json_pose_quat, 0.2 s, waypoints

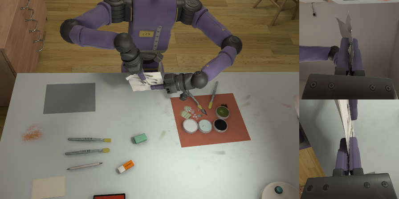R 371 -60 181, 8 42 -91, 98 -18 0, 2. L 385 -14 135, -16 -89 -42, 97 -23 12, 2. Camera 983 -156 958, -54 12 -83, 8 99 9
{"right": {"position": [0.371, -0.060, 0.181], "rotation": [0.139, -0.748, -0.627, -0.167], "gripper": 0.002}, "left": {"position": [0.385, -0.014, 0.135], "rotation": [0.373, 0.681, 0.497, -0.388], "gripper": 0.002}}

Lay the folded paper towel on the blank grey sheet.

{"right": {"gripper": 0.000}, "left": {"position": [0.392, -0.016, 0.135], "rotation": [0.418, 0.739, 0.408, -0.336], "gripper": 0.006}}
